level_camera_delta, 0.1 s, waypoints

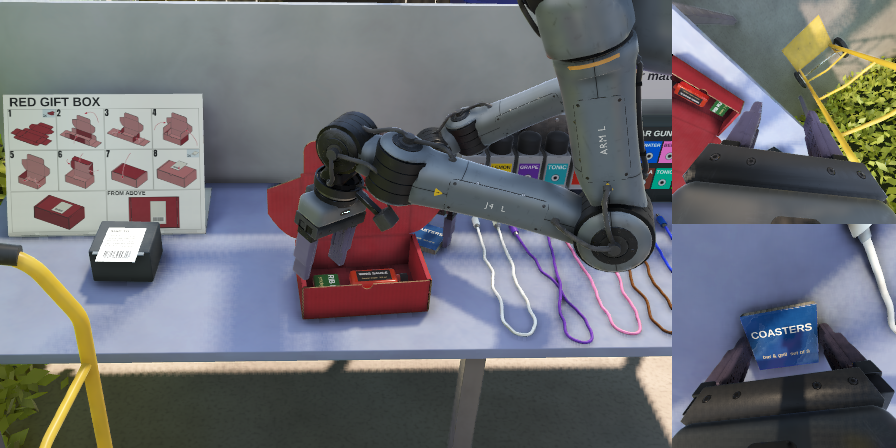R 214 980 1438, 0 100 0, 89 0 -46, 94. L -8 714 968, -17 98 3, -74 -11 -66, 60. Base. Camera 997, 1 56 83, 100 -2 0

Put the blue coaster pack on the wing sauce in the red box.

R500501500500501500500 L500500500500500499500 B500500500
